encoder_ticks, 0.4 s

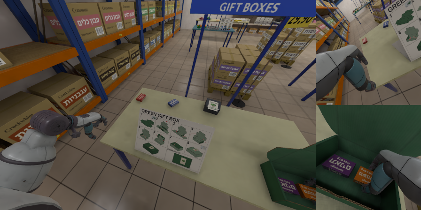R joints -19 40 48 91 78 -61 -27, 335 -760 804, 4 19 -98, 99 -16 1, 36, tips 23 17 153, 22 92 155, 8 56 79. L joints -3 38 24 136 48 -81 3, 452 403 950, 2 0 -100, -98 20 -2, 49, tips 21 -10 153, 21 -105 155, 9 -54 93. Torso joints 523. Base. Head 8 45. Camera 163 13 1500, 70 10 -71, 14 -99 0
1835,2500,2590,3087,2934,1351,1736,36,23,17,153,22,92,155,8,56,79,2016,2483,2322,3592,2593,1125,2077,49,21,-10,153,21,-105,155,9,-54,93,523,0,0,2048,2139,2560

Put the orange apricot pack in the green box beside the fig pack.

1836,2499,2589,3085,2935,1351,1734,37,23,16,153,22,93,155,8,56,79,2017,2483,2322,3592,2592,1124,2078,63,21,1,153,21,-116,154,9,-55,92,523,0,0,2048,2139,2560
